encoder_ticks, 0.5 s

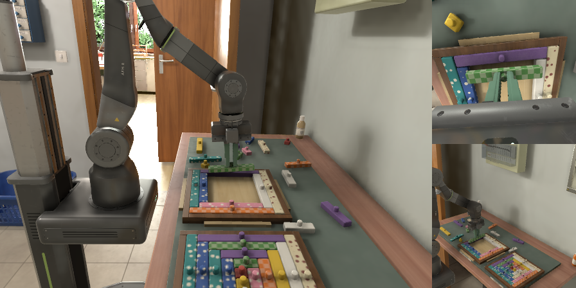R joints -6 16 109 -1 51 97, 415 -28 82, 6 0 -100, 100 0 6, 10. Torso joints 501. Base. Camera 326 -776 427, 5 93 -36, 100 -4 4
1976,2228,3292,2041,2630,3151,10,501,0,0,2048

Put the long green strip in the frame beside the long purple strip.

1977,2231,3290,2042,2628,3147,8,501,0,0,2048
